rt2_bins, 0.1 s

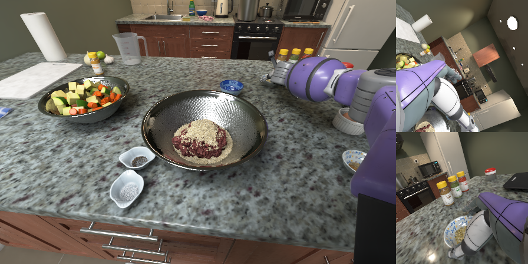R 528 -776 32, 73 -30 -61, -30 -95 10, 84, tips 16 2 124, 21 106 124, 3 96 126, -14 121 117. L 427 40 418, -12 -99 9, -99 13 9, 96, tips 15 12 123, 21 -106 124, 4 -106 125, -13 -107 122. Camera 166 -53 361, 58 -47 -67, -63 -78 0

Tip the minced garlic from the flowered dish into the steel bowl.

0 128 128 128 128 128 128 74 128 128 128 128 128 128 128 128 128 128 128 128 128 128 128 128 128 128 0 128 128 128 128 128 128 128 128 128 128 128 128
